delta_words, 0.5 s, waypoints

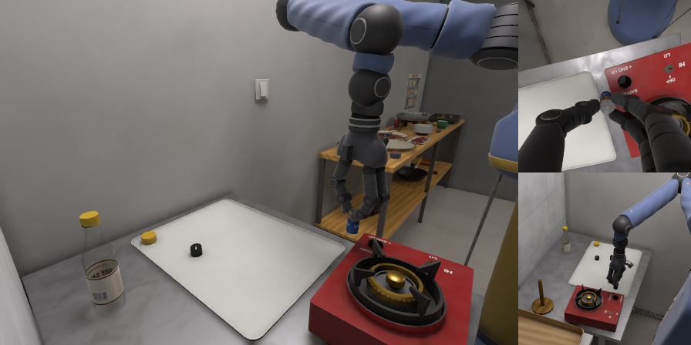R 212 283 552, 0 100 1, 50 1 -86, 14, tips 0 -18 176, 15 19 178, -15 18 178. Base. Camera 446, 0 33 94, 100 1 0

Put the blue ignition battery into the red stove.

R right 48 up 2 near 22 tipaway 0 close 14t500511496i500491497m500491496 B500500500
